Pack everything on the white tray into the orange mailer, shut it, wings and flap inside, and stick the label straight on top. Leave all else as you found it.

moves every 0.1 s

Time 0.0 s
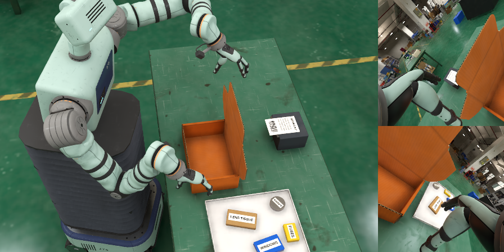C551 R503797426500600500599500485080t513490603i518589604m503590605e441813439 L533756515500600500401500515081t513510603i518411604m503410605e500736589

R499498500 L499498500
L499499501
L500502505498501502500
L503506512496502504500
L506510520493504506500
L509513529491505507500
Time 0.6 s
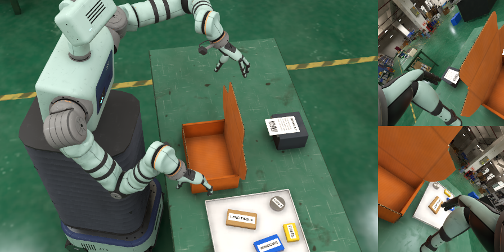C551 R503797426500600500599500485080t513490603i518589604m503590605e441813439 L534758519495600496402496517081t513510603i518411604m503410605e497741595

L511514538489505506500
L512513546488505503500
L513512555489505498500
L513509562491504493500
L511505567494503489500
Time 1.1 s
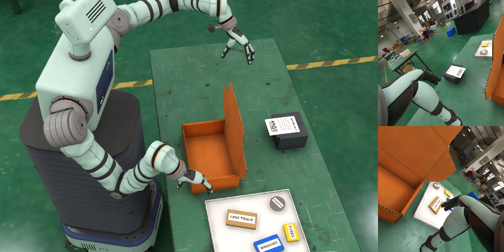C551 R503797426500600500599500485080t513490603i518589604m503590605e441813439 L542766547492596474404500529081t513510603i518411604m503410605e480755617

L508500568498502486500
L506495565502502483500e458503528
L504491558506502483500e462496523
L502488549508501484500e469491517
L500487539509501486500e474490513
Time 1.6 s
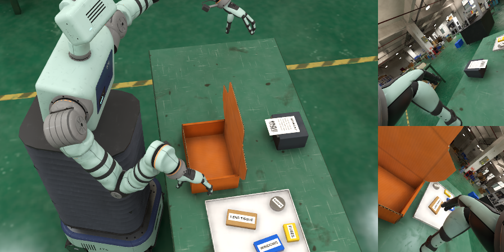C551 R503796427500600500599500485080t513490603i518589604m503590605e441812439 L547763582520595478410527533081t513510603i518411604m503410605e457755632

L499489528508501489500e483491508
L499491517506501493500e489493505
L499495507e496496502
L499498501501500499500
hold
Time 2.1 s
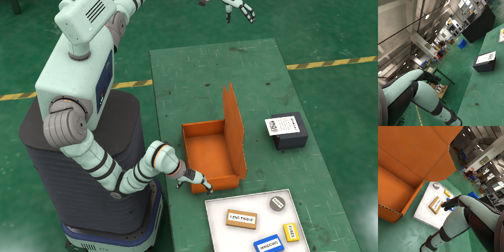C551 R503797426500600500599500485080t513490603i518589604m503590605e441813439 L547760591531594486414534538081t513510603i518411604m503410605e451752635

hold
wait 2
L498498499
L497497498
L497496498
hold
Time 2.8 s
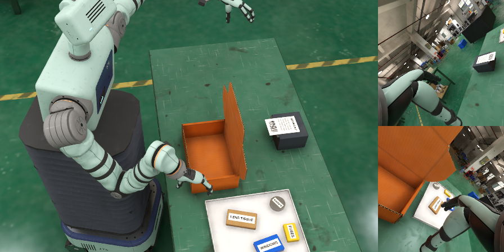C551 R503797427500600500599500485080t513490603i518589604m503590605e441813439 L547760591531594486414534537081t513510603i518411604m503410605e451752635

hold
hold
B500496504
B500486514
B500474527
B501463538
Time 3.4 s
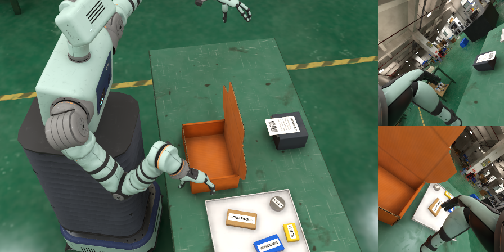C551 R505796427500600499599500488080t513490603i518589604m503590605e443813434 L544760592532594486413534535081t513510603i518411604m503410605e444751631

B502453548
B502445555
B502441561
B503438564
B503438563
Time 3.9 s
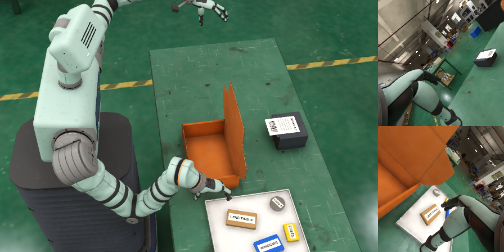C551 R519796418500600500599500511080t513490603i518589604m503590605e456813414 L518759588534594494407534514081t513510603i518411604m503410605e415752606

B503441560
B502446555
B501454547
B501464537
B501475526
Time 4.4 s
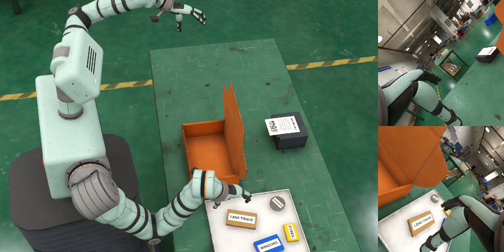C551 R533797414500600500595500530080t513490603i518589604m503590605e472813399 L499759581534594502406534496081t513510603i518411604m503410605e394752579

B500487513
hold
L497500503500500500500
hold
hold
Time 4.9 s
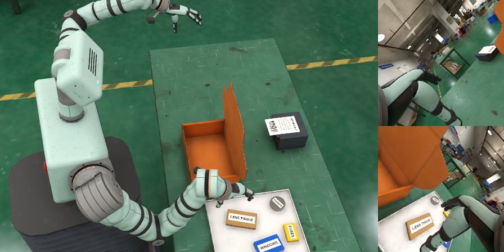C551 R534796416500600500595500533080t513490603i518589604m503590605e473813398 L497760581534594502406534493081t513510603i518411604m503410605e391752576

hold
R500501499500496500500t500503501i500497501m500497500e502500486
R500503502500491500500t500505501i500495501m500495500e504500474
R500506503501487500500m500495500e503500468
R499508502501484500500t500505500i500495500m500495500e501500468
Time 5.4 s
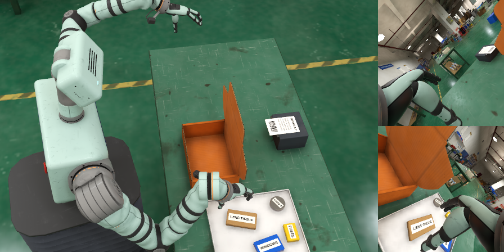C551 R534799416500600500590500544078t513494604i518584605m503585605e474813388 L497760581534594502406534494081t513510603i518411604m503410605e391752576

R498509499501482500500t500503500m500499500
R499510498501482500500t500508501i500496501m500498500
R500510497501483500500t500502500i500499500m500498500
R501510497500483500500t500505500i500497500
R504509497500483500500t500510500i500493500m500496500
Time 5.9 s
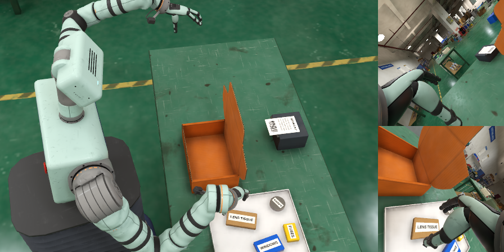C551 R534804416500600500573500569068t513500605i518580606m503582605e473813380 L497760581534594502406534494081t513510603i518411604m503410605e391752576

R507507498501483500500t500498500i500501500m500499500e505498499
R509506498501483500500e508496501
R510505498500483500500e511494499
R511503499500484500500e513493499
R511503499500484500500e514493499
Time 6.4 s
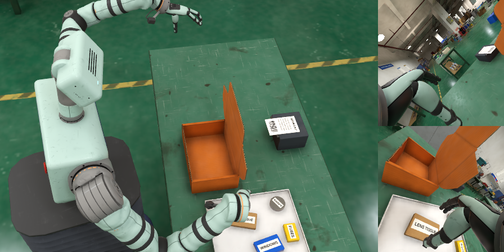C551 R540809416499600500544500590069t513499605i518580606m503581605e478810379 L497760581534594502406534494081t513510603i518411604m503410605e391752576

R510505499500483499500e513493500
R508509499500484499500e510495502
R505512499500487500500e505497504
R503513499500490500500e502499506
R501507499
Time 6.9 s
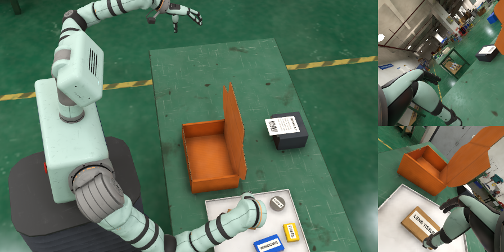C551 R544815416499600500517500598069t513499605i518580606m503581605e483808380 L497760581534594502406534494081t513510603i518411604m503410605e391751576

R499501499500498500500
R499499499
hold
R499501499i500499500m500499500
R498514500500501499500t500503500m500498500
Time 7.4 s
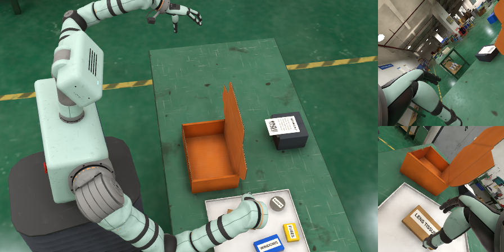C551 R544816416499600500516500599069t513499605i518580606m503581605e482808380 L497760581534594502406534494081t513510603i518411604m503410605e391752576

R497527501t500501500m500499500
R497527500t500503500i500499500m500499500
R498521499t500499500i500501500m500501500e491505500
R499511499i500501500e496502496
Re499500498
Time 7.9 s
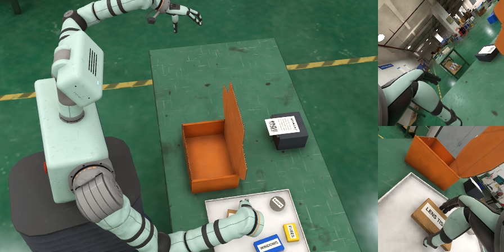C551 R543828416500600500516500599067t513500605i518580606m503580605e477812383 L497760581534594502406534494081t513510603i518411604m503410605e391752576

hold
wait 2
Rm500499500
R500498498
R500497498
hold
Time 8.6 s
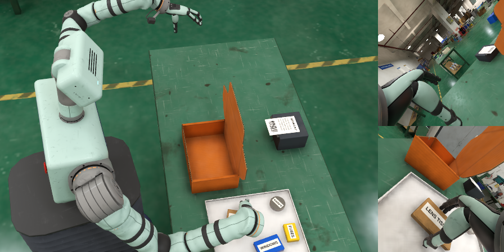C551 R544828416500600500516500599067t513499605i518580606m503579605e477811382 L497760581534594502406534494081t513510603i518411604m503410605e391752576

hold
hold
Rt500504500i500496500m500494500
Rt500510500i500490500m500489500
Rt500510500i500490500m500488500
Rt500510500i500490500m500495500
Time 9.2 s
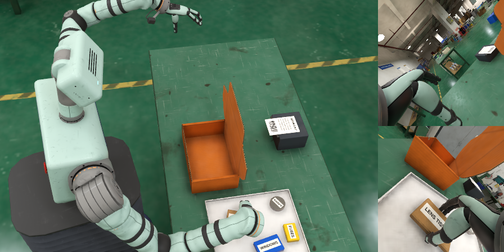C551 R544828416500600500516500599052t513506605i518571606m503571605e477811382 L497760581534594502406534494081t513510603i518411604m503410605e391752576

Rt500503500i500500499m500499500
Rt501515499i500494500m500496499
Rt502527496i499486499m500491498
Rt501529495i499483499m500489498
R499490499t501530494i500480497m500486498
R498476500t501530493m501486497
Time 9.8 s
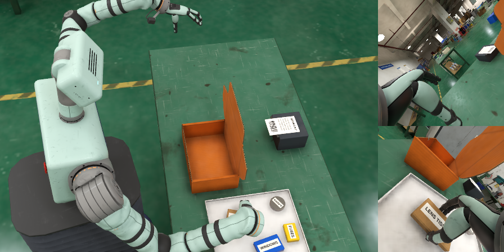C551 R544826416500600500516500599049t513508605i517570606m503570605e477811382 L497760581534594502406534494081t513510603i518411604m503410605e391752576

R491466504500505500500
R478463510500512500500i499481497e496502492
R468465517501517500500e490505497
R466469525501518500500e491505501
R469473534501518501500t502529494i499482497e497502509
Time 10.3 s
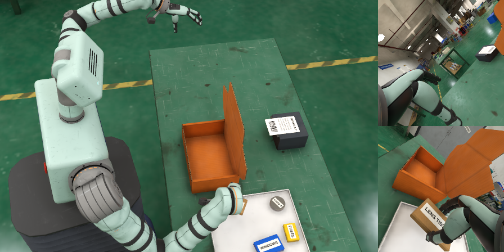C551 R533810422501600500535500594049t513508605i518570606m504570605e475812378 L497760581534594502406534494081t513510603i518411604m503410605e391752576

R475476541501518501500t502528495i500483498m500488498e505500518
R482479545500518500500t502527495i500484498e511497524
R487483548500518500500m500489498e519491522
R490487550501518501500t502526496i499485498e520489526
R492491551501518501500e521486527
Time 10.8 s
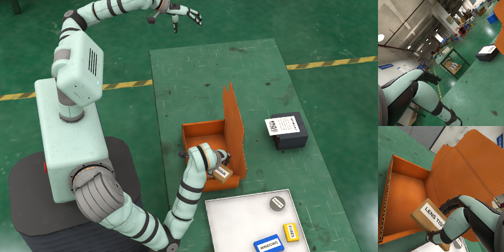C551 R523799447501600499566501575049t513508605i518570606m504570605e482808390 L497760581534594502406534493081t513510603i518411604m503410605e391752576

R493495552501518500500e525481523
R494501551501518499500e525478523
R495506551501518500500t502527495i500484498e523477526
R496508551502518500500t502529494i500483497m500488497e522473530
R499509544501517500500t502530493i499482497e519472528
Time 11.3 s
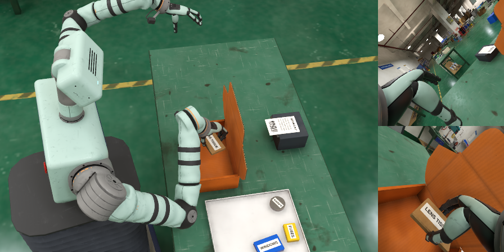C551 R519800476500600499588501548049t513508605i518570606m504570605e495796406 L497760581534594502406534493081t513510603i518411604m503410605e391751576

R502508534501513500500e516474523
R502505521502508500500e512481514
R501502507e506491505
Rt502529495i500484498
R500498498t501527495m500489498
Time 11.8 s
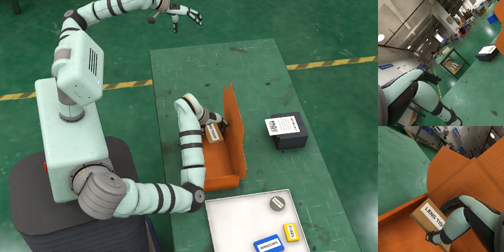C551 R520803490500600499595500532049t513508604i517570605m503570605e500788413 L497760581534594502406534494081t513510603i518411604m503410605e391751576

hold
R500506499t501525496i500486498m500490498e504497497
R501519499t501524496i500487498e504499492
R501532498e500504490
R501542498t501523497e497508490
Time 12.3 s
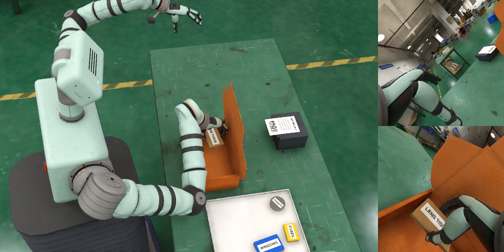C551 R521810490500600500595500532049t513508604i518570605m503570605e501788410 L497760581534594502406534493081t513510603i518411604m503410605e391751576

R500542498e496509492
R499535498501500500500t501524496e496507494
R499522499t501526496i500486499
R499508499t501528495i500485498
Rt501529495i500484498m501489498
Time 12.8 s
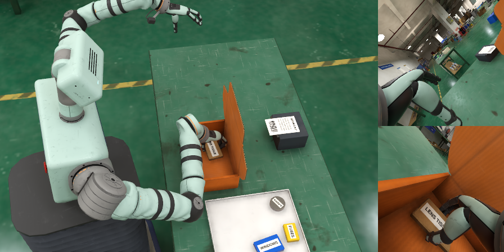C551 R521828490500600500595500532049t513507604i518570605m503569605e499792407 L497760581534594502406534494081t513510603i518411604m503410605e391751576

hold
hold
Rt500515498i499492499m500494499
R499499498500500501500t500499500i499500500m499500500
Ri500501500m500501500
R500498499t500499500i500501500m500501500
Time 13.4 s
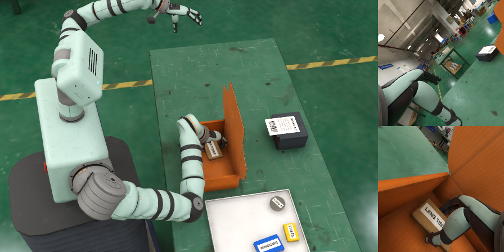C551 R521828489499600500595501532054t513505604i518571605m503571605e499792407 L497760581534594502406534494081t513510603i518411604m503410605e391751576

R500497499t500499500i500502500m500502500
R499494499t500498500i500503500m500503500
R499483498t500493500i500508500m500508500
R498471496500498500500
R495465484500492500500t500496500
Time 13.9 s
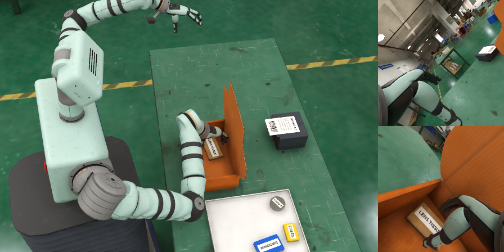C551 R520819488499600500594501535068t513498604i518579605m503579605e500791407 L497760581534594502406534494081t513510603i518411604m503410605e391751576

R491465470500486500500e512494469
R489471458500483500500e512493456
R489479452499482500500t500501500
R490484449499482500500
R492486449499482501500
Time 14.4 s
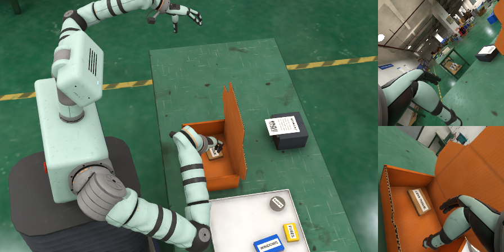C551 R515807464500600500577499564068t513499604i518580605m503580605e504788382 L497760581534594502406534494081t513510603i518411604m503410605e391751576

R495488448499482501500
R499489448500482501500
R505490449500482501500
R512491449499482501500e480478445
R520492453499482501500e480478455
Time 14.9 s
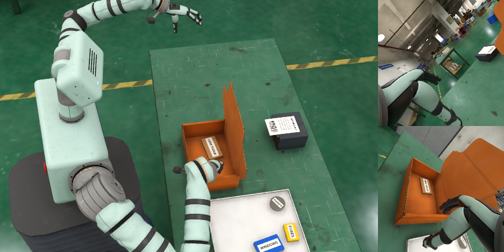C551 R517802439500600500554500584068t513499604i518580605m503580605e497778348 L497760581534594502406534494081t513510603i518411604m503410605e391752576

R526492456500482500500e482479465
R532494460500482500500e486483475
R535497464500482500500e493489488
R537499466500483500500e500494497
R537501468499483500500e506498504
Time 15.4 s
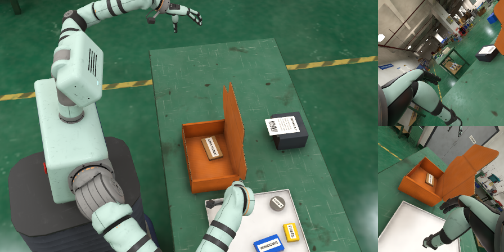C551 R535800418499600500522500598068t513499604i518580605m503580605e491770336 L497760581534594502406534494081t513510603i518411604m503410605e391752576

R537503469499482499500
R538505470500482499500
R537509470500482499500
R536512471499482499500
R534517473498482499500
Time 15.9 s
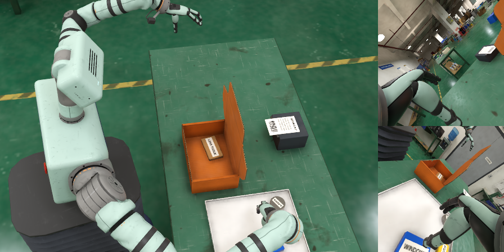C551 R557804401499600501487499599068t513499604i518580605m503580605e499770345 L497760581534594502406534494081t513510603i518411604m503410605e391752576

R531521476498483499500
R521522483498486499500
R510520491498489499500
R503512496498494499500
R500503499
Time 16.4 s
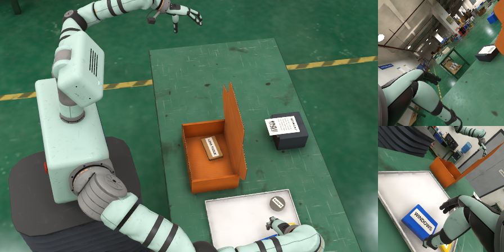C551 R567815393499600500464500593068t513499604i518580605m503580605e507770358 L497760581534594502406534494081t513510603i518411604m503410605e391752576

hold
hold
hold
R499499500500500500500
R499503500t500501500i500499500m500499500
R498510500
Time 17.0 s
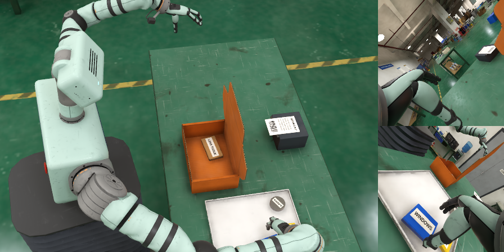C551 R567816393500600500464500593068t513499604i518580605m503580605e508770359 L497760581534594502406534494081t513510603i518411604m503410605e391752576

R498516500
R499521501
R499521500
R498516500
R499510500
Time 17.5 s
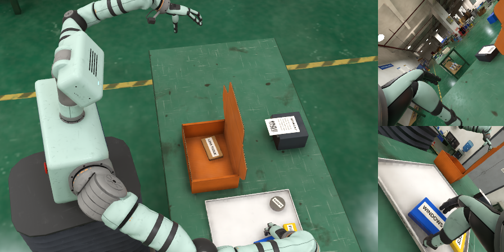C551 R567826394500600500465500594067t514499604i518579605m503579605e507774362 L497760581534594502406534494081t513510603i518411604m503410605e391752576

hold
R499506498501500500500
Rt499503501
hold
R499500498t499504501
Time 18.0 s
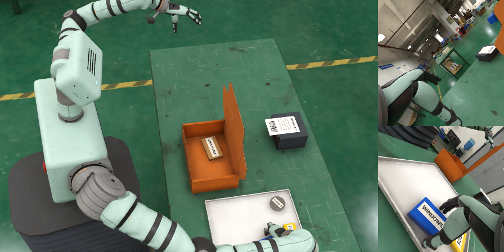C551 R567827394501600498465502594068t514498604i518579605m503579605e507774363 L496760581534594502406534493081t513510603i518411604m503410605e391752576

R499490498t498504500
R499478499
R498467499t499500500
R497471499t500498500
R498485499t501498500
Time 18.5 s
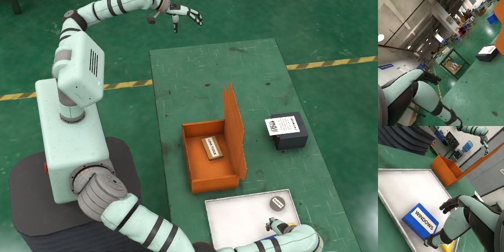C551 R567816393501600499465501594065t512501605i518579605m503579605e507771358 L497760580534594502406534494081t513510603i518411604m503410605e391752576

hold
R500499500
hold
hold
hold
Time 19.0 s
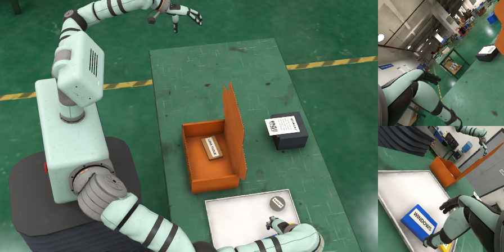C551 R567815394500600500465500594066t513500605i518579605m503579605e507770358 L497760581534594502406534494081t513510603i518411604m503410605e391752576

R497498500
hold
R499499499
hold
hold
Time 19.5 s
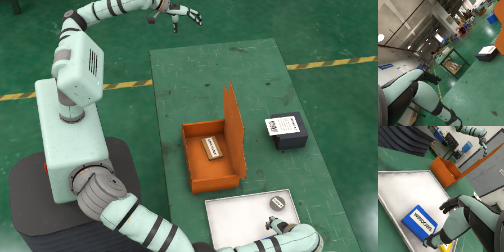C551 R567815394500600500465500594066t513500605i518579605m503579605e507770358 L497760581534594502406534494081t513510603i518411604m503410605e391752576

R499506500
R499514500
R499519499
R500522499
R500519500
